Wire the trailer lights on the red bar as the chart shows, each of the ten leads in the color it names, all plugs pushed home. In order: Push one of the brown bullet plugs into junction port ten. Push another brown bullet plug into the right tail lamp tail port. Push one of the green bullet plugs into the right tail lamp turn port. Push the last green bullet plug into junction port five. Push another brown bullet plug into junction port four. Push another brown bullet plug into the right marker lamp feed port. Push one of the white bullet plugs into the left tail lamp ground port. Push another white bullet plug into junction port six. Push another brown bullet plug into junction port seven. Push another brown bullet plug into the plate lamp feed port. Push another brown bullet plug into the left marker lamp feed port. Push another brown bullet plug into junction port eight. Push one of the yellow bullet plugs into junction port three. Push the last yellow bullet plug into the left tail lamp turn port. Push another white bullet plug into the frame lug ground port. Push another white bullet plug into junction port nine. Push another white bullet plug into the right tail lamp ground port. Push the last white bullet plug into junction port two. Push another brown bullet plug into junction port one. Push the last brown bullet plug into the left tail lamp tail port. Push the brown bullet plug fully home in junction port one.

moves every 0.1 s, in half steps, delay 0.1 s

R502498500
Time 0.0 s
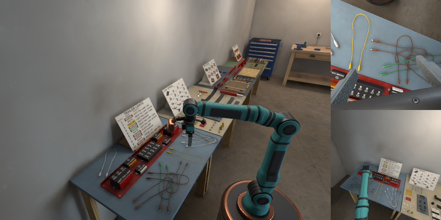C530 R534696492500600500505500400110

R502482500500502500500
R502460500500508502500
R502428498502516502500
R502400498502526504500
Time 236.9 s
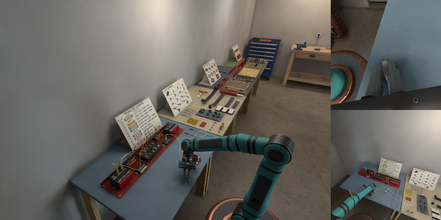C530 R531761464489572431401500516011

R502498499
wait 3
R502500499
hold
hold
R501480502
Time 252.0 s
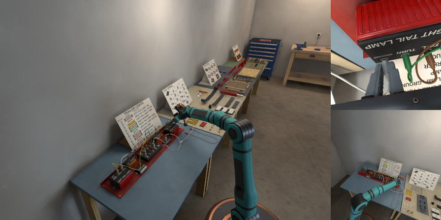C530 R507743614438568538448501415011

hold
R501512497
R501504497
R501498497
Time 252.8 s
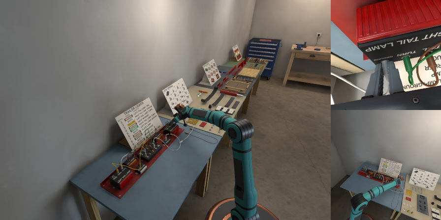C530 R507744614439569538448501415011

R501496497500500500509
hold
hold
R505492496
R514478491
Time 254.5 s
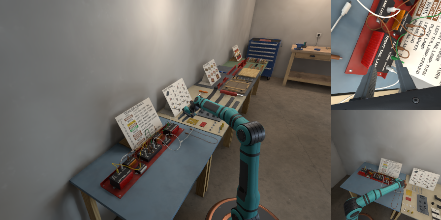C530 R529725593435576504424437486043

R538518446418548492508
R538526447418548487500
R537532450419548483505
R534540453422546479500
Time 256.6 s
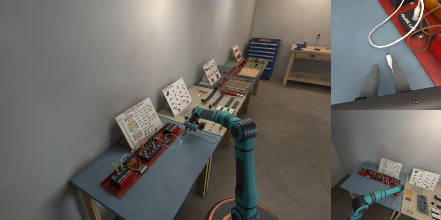C530 R534752570451572451429500571024

R471544482
R483534486500496500500
R492524490
R497514493
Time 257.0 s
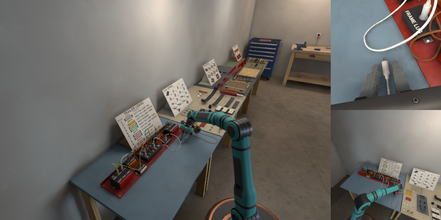C530 R528760567455572447424500565024

hold
hold
R501498498500500500476
hold
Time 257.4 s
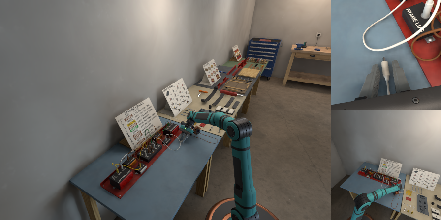C530 R528761567455572447424500565024

hold
hold
hold
hold
R501480488
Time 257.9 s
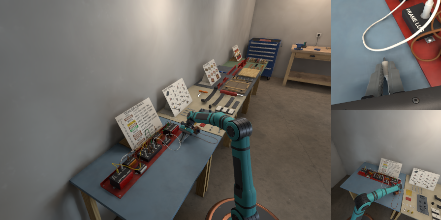C530 R528761567455572447424500565011

R500458478503500499500
R496430463511498498500
R490412454521496495500
R472406445534492489500
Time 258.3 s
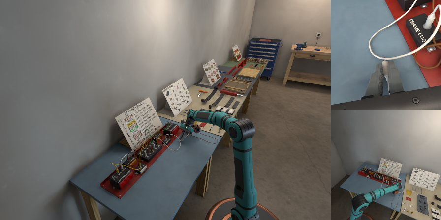C530 R528754563456574450424498565011

R449410443543488485500
R416430442551484482500
R393450445552484481500
R379462446552482481500
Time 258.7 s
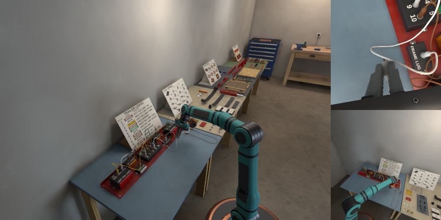C530 R517740553467589468418490557011

R376462445549482480500
R377458442547482480500
R378458441548484482500
R379460440548486479500
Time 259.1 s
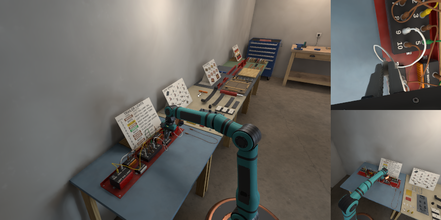C530 R495733544482598494411487544011

R379462441551488477500
R380472443556490473500
R384488446560492471500
R395518452564496470500
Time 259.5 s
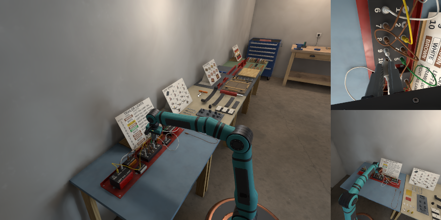C530 R473728534497597525406489533011

R407546458564498467500
R428568469560500468500
R449578481552500471500
R466574497536500479500
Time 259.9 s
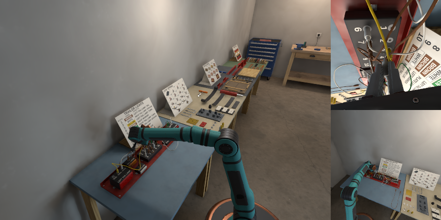C530 R457736527515579559404496529011

R480562512522500488500
R492540524
R503522528
R507504520500500500500
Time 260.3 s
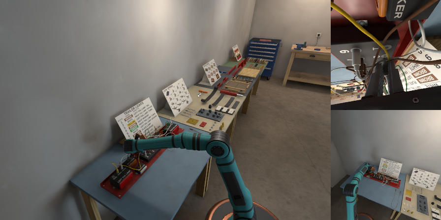C530 R453747529520569569404500529011

hold
R502496502
hold
hold
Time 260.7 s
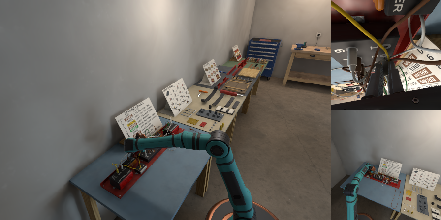C530 R453747531520569569404500528011

hold
R508498494
R516498489
R519496483
R517496483
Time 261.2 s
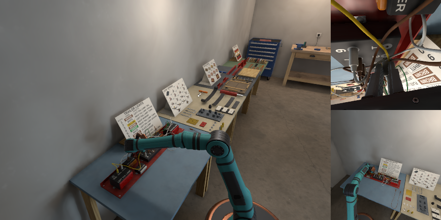C530 R454747531520569569404500529011

R512502488
R504506494
hold
hold
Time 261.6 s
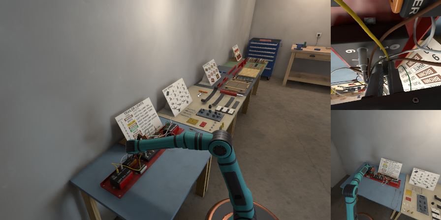C530 R456748529520569569404500528011

hold
R502484498
R502470498
R502448498
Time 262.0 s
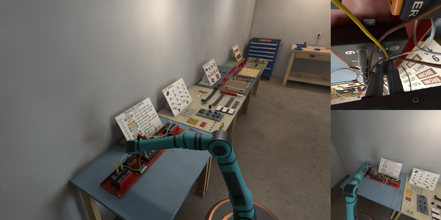C530 R456748529520569569404500528011

R502434500
R498424500
R494426502
R494448500
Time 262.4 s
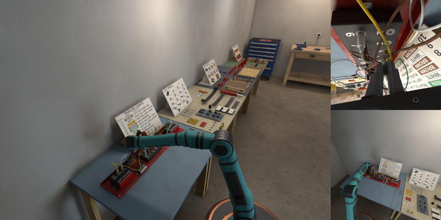C530 R456738529520570569404500528011

hold
hold
hold
R482494513
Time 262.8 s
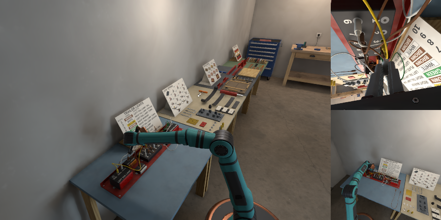C530 R455732529520569569404500528011

R465494525
R449502538
R449516536
R461534526
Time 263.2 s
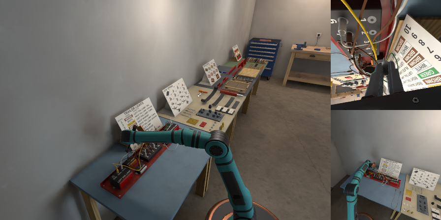C530 R448732534521570569404500529011

R479548513
R492538504
R500518500
hold
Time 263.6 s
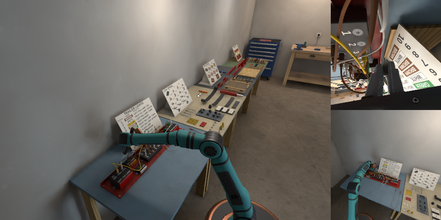C530 R444739537521569569404500529011

R502498498
hold
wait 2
R502512498
R502526498
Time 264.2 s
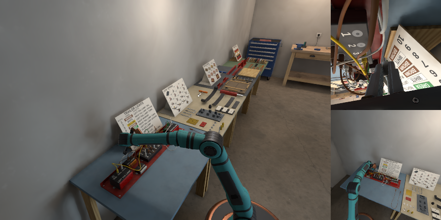C530 R444740537520569569404500529011

R506534496
R512528494
R524518487
R533510483
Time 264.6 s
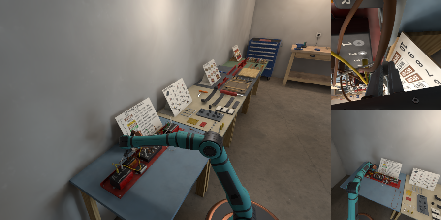C530 R445745536520569569404500529011

R537504479
R537500479
R531498481
R526498485
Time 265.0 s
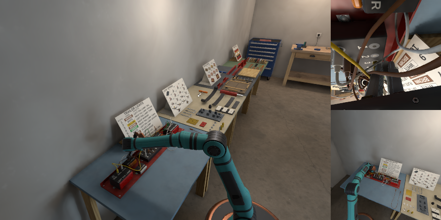C530 R450747533520569569404500528011

hold
R508498496
hold
hold
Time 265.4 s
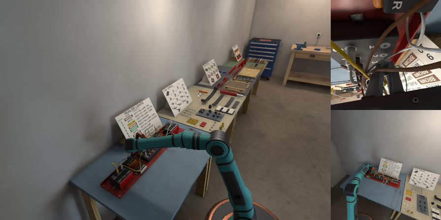C530 R453747532520569569404500528011

R502496498
hold
R502500498
R502502498
R502506498
R502506498
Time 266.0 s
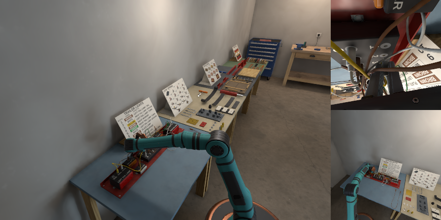C530 R454747532520569569404500529011

R502510498
R502512498
R502516498
R502518498
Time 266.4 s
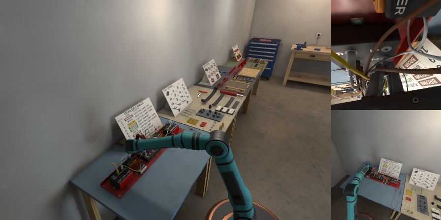C530 R454749532520569569404500529011

R502520498
R502520498
R502518498
hold
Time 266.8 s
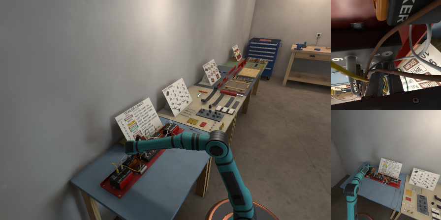C530 R454751532520568570404500528011

R502504498
R502496498
hold
hold
hold
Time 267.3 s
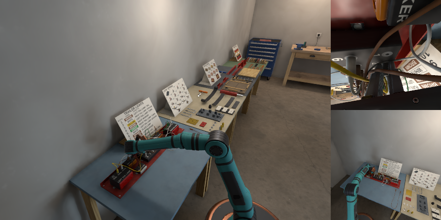C530 R454751532521569569404500529011

R502496496500500500510
R502496496500500500509
hold
hold
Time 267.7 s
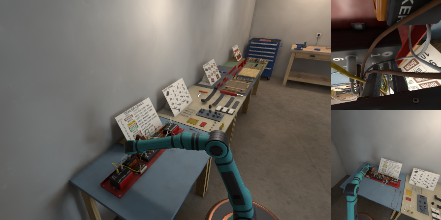C530 R453751531521569569404500529020

R502496500
R500484490
R495466478
R494442462500502504500
R496420452498504508500
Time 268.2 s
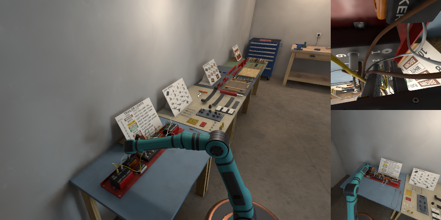C530 R453748529521569569404500529020

R521412465491510520500
R554414488481516535500
R588436524473524547500
R606462549468530550500
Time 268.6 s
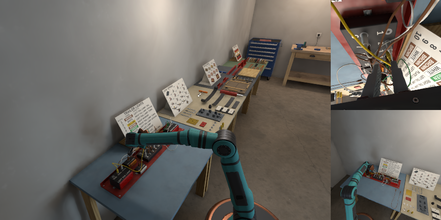C530 R458734525515576563407489536020

R608486564463534548500
R607496570463540546500
R610496570465544543500
R612494571467550538500
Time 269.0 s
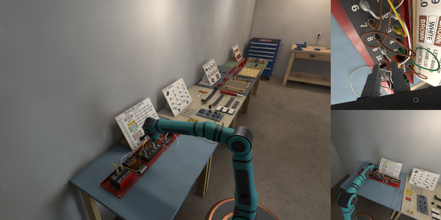C530 R477731536501591542424473559020

R613496572470552533500
R613496574474556529503
R614496574481558529500
R613496573487560529500
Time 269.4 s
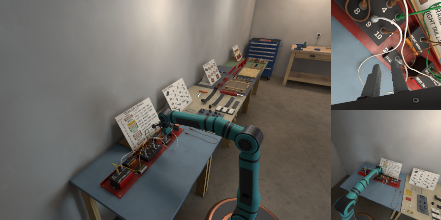C530 R496731549492596526453473584023

R613496573492558531500
R615498573494558534500
R614496574496554540500
R613496575497552545500
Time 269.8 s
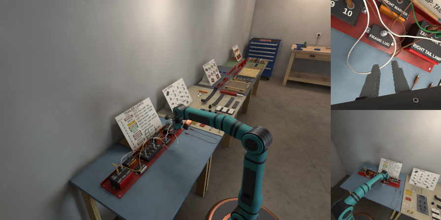C530 R516731563482595525492473596023

R611502574498548550500
R609510572498544554500
R605520569496538554500
R598528565495532552500
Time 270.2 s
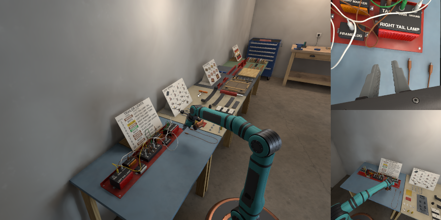C530 R536732576461587531528479594023

R586534558491526546500
R574538549492520539500
R560536538491514529500
R546530529492510520500
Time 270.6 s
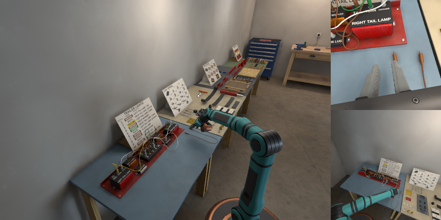C530 R550739587443575534546494589023

R530520518495506511500
hold
hold
hold
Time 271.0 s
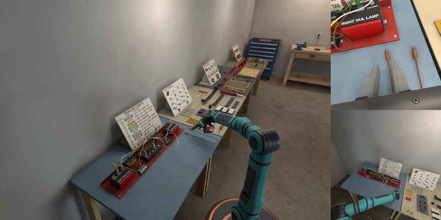C530 R555742590439572534549500587023

R493508504
R481522510
R469538517
R462548521
R459554524
